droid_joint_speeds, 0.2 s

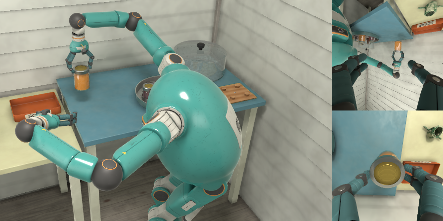R joints 136 76 -87 93 112 -98 10, 526 -246 206, 1 0 -100, 80 60 1, 71, tips 0 -46 146, 12 42 146, -12 42 146. L joints 75 93 -34 96 -18 75 17, 466 213 249, -10 -93 -35, 99 -11 0, 91, tips 0 55 145, 12 -54 147, -12 -54 146. Torso joints 373. Base. Camera -3 1341 1058, 6 -83 -55, -99 -10 5

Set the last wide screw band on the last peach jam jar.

[0.07, -0.23, 0.24, 0.16, 0.09, -0.12, -1.51, 0.56, 0.000, 0.000, 0.000, 0.000, 0.000, 0.000, 0.000, 0.000, 0.000, 0.02, 0.01, 0.01, 0.00, 0.00, 0.00, 0.01, 0.27, 0.000, 0.000, 0.000, 0.000, 0.000, 0.000, 0.000, 0.000, 0.000, -0.005, 0.000, 0.000, 0.00]
